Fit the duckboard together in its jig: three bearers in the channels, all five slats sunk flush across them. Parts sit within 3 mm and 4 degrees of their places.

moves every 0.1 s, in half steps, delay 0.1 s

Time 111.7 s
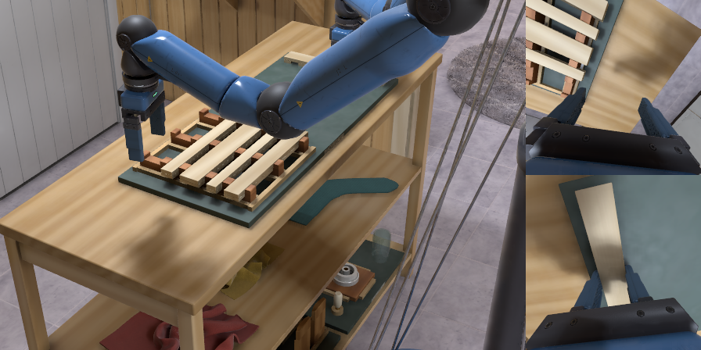C532 R553742760500600500449500414041e577670685 L441706602500600500471500404094e508664561

R500468500500500500490
R498438498500500500490
R492426492500498500500
R481434481500492500500
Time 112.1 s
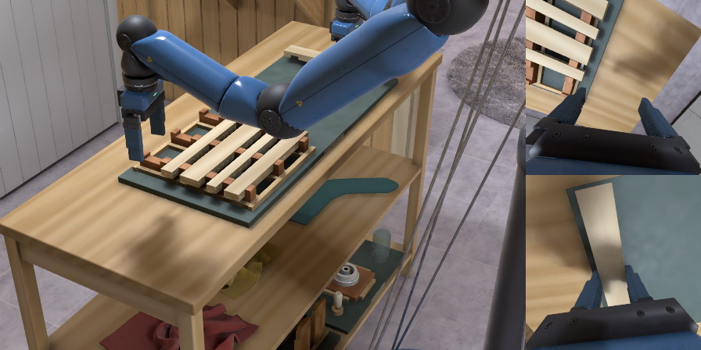C532 R553735761500600500449500414041e577671684 L441706602500600500471500404094e508664561

R455460457500478500500
R430486434500466500500
R413496419500460498500
R407498411500456500500
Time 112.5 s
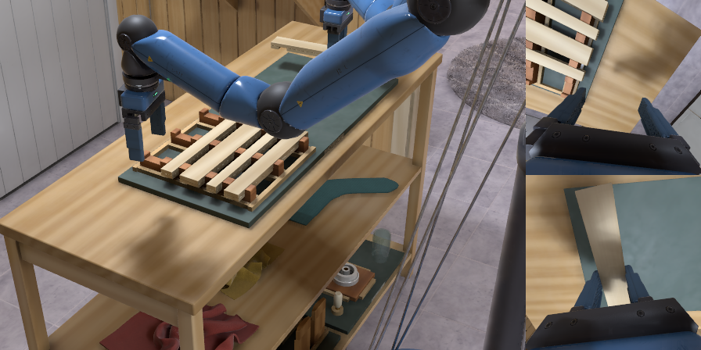C532 R544726752500600501462500407041e574674678 L441706602500600500471500404094e508664561

R405500409498456500500
R405500409498456500500
R405500409498454502500
R405500411500454502500
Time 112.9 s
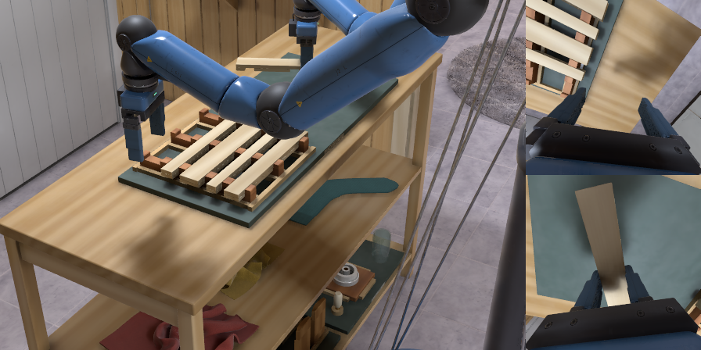C532 R523726732501600500495500400041e568679667 L441706602500600500471500404094e508664561

R405500411500456500500
R405500409498456500500
R405498409498456502500
R405498411500456502500
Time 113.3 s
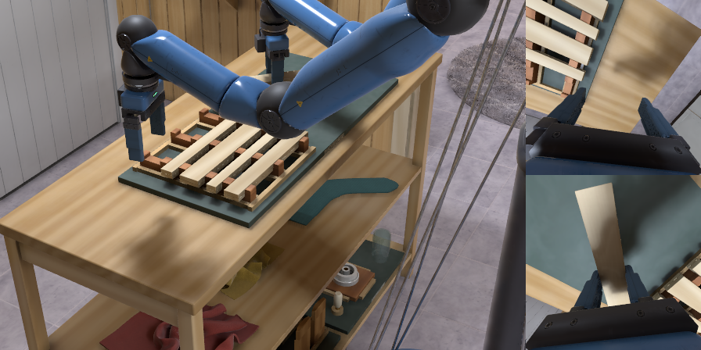C532 R502726712501600500529500404041e561679659 L441706602500600500471500404094e508664561

R405498411500456500500
R405498411498454500500
R407498411498454502500
R407498411500456502500
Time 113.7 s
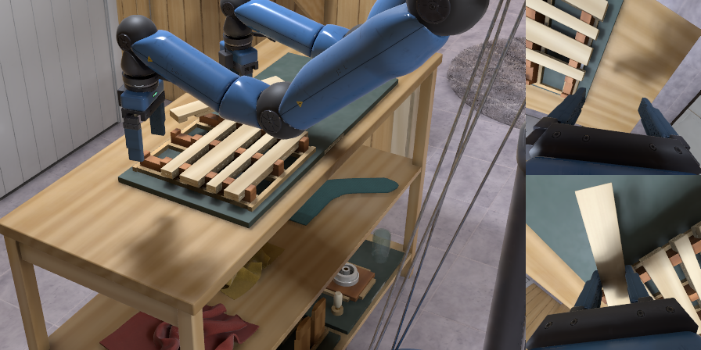C532 R481726692501600500560500420041e550676654 L441706602500600500471500404094e508664561

R413498417500460502500
R424498428500466502500
R445506447498474502500
R464514466498484500500
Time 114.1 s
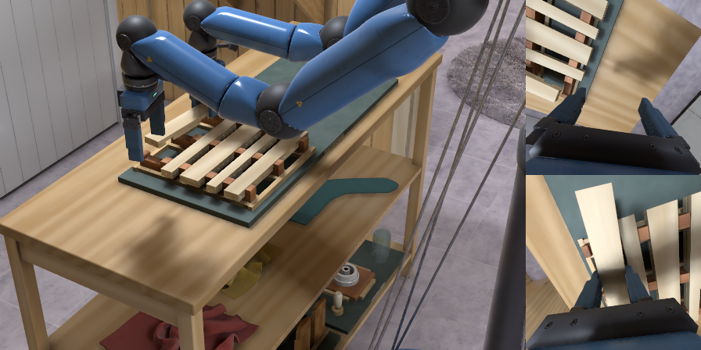C532 R462726674500600501581500442041e538669648 L441706602500600500471500404094e508664561

R483518483500492500500
R494516494500496502500
R500512500
hold
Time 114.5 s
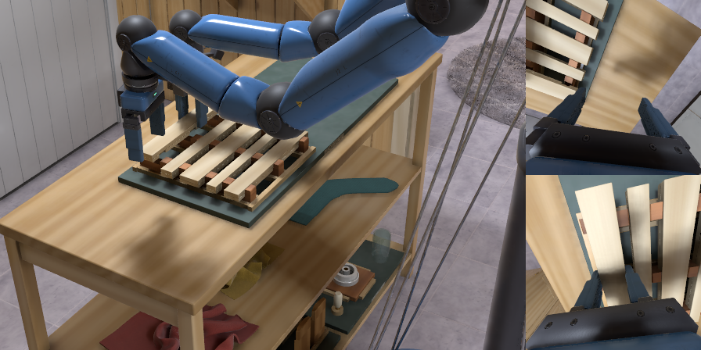C532 R457730669500600500586500449041e534665647 L441706602500600500471500404094e508664561

hold
hold
R500500500
R502504500
R502506500
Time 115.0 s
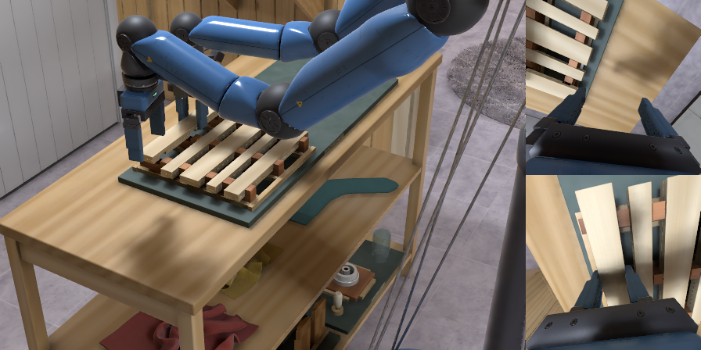C532 R457731669500600500586500449041e534666647 L441706602500600500471500404094e508664561

R502508500
R500510500
R500510500
R500510500
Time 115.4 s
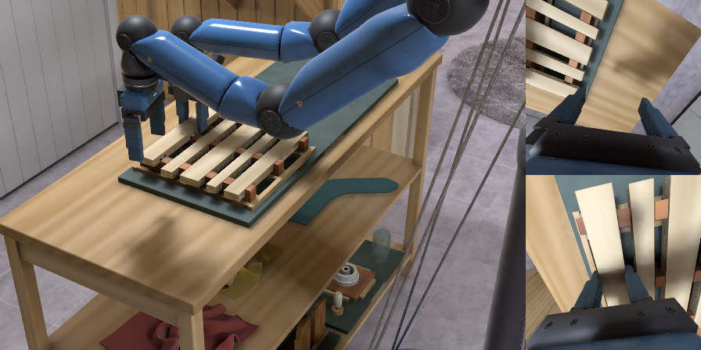C532 R457733669500600500586500449041e534665647 L441706602500600500471500404094e508664561

R500508500
R502508500
R502510500
R502510500
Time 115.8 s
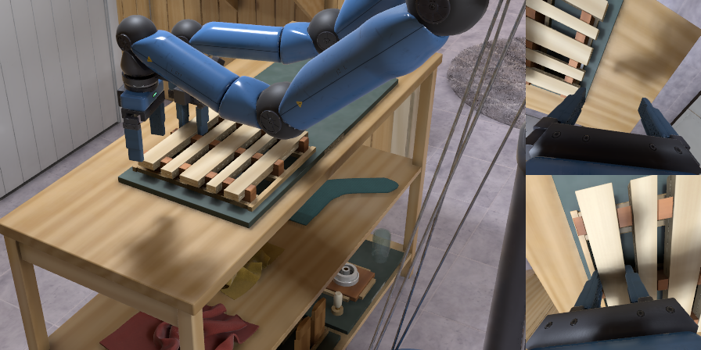C532 R457736669500600500586500449041e533665647 L441706602500600500471500404094e508664561

R500508500
R500506500
hold
hold
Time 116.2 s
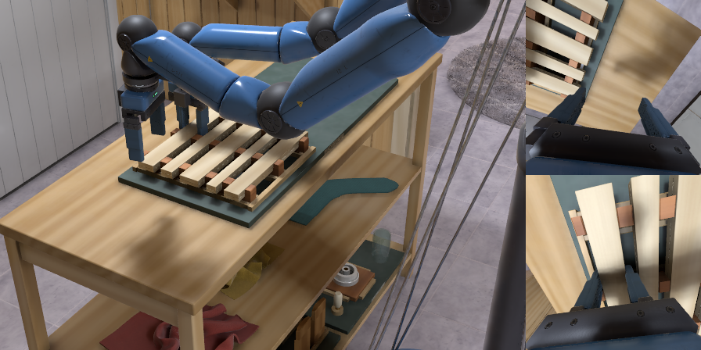C532 R457737669500600500586500449041e533664647 L441706602500600500471500404094e508664561

hold
R502502500
R502500500500500500510
hold
hold
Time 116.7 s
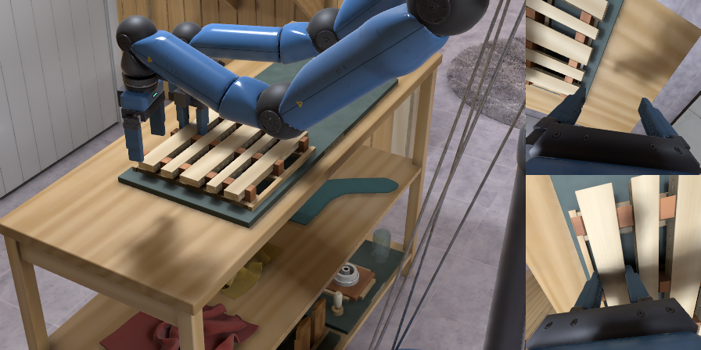C532 R457737669500600500586500449041e533665647 L441706602500600500471500404094e508664561

hold
R500498500
hold
R498494500
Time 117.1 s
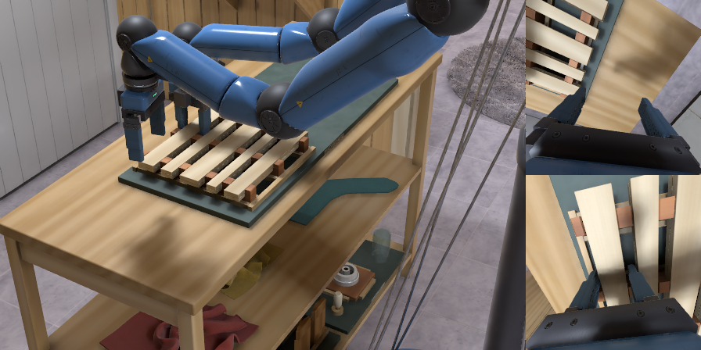C532 R457737669500600500586500449051e533665647 L441706602500600500471500404094e508664561

R500472500
R502444498500500500528
R512418493
R521402487
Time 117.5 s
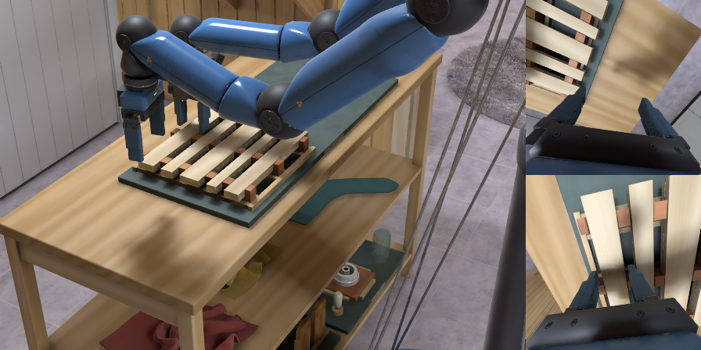C532 R457730669500600500586500449051e534666647 L441706602500600500471500404094e508664561

R527410484500500500500
R525430485
R517452489
R512472493
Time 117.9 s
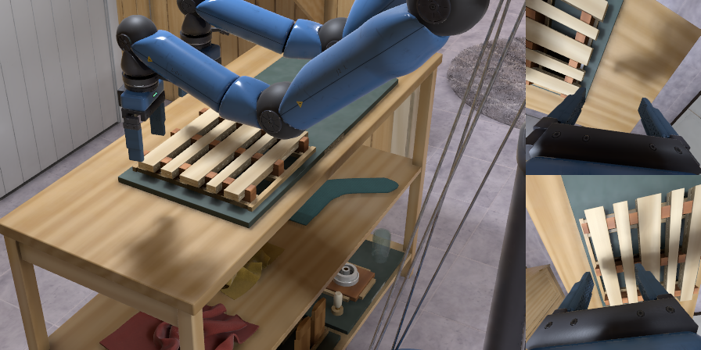C532 R462712666499600500586501449079e538670645 L441706602500600500471500404094e508664561

R506488496
hold
hold
hold
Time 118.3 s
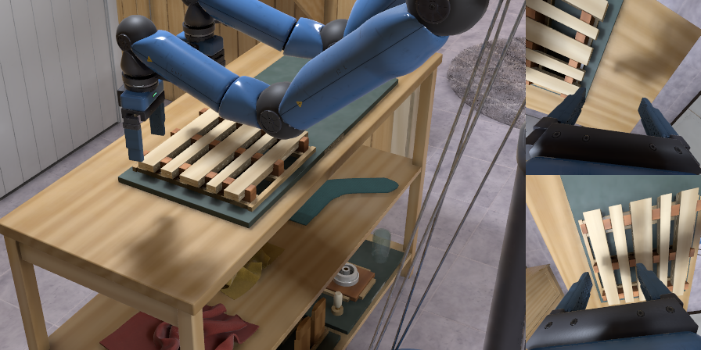C532 R464708665500600500586500449079e538670645 L441706602500600500471500404094e508664561

hold
hold
hold
hold
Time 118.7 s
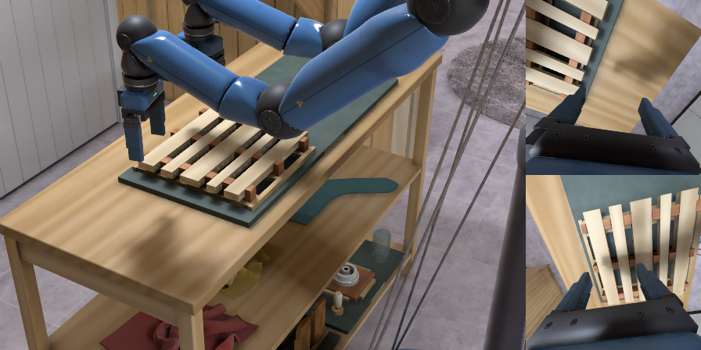C532 R464708665500600500586500449079e538670645 L441706602500600500471500404094e508664561

hold
hold
hold
hold
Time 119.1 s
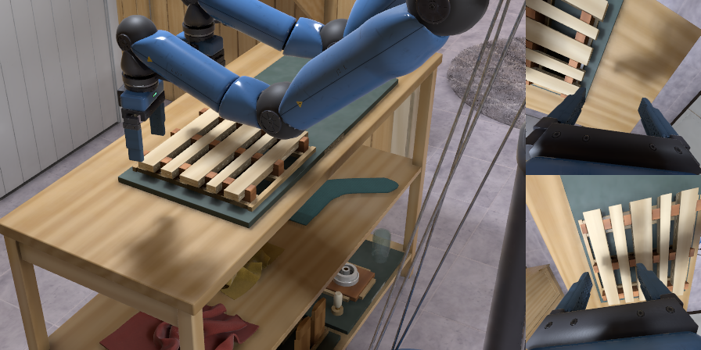C532 R464708665500600500586500449079e538670645 L441706602500600500471500404094e508664561

done
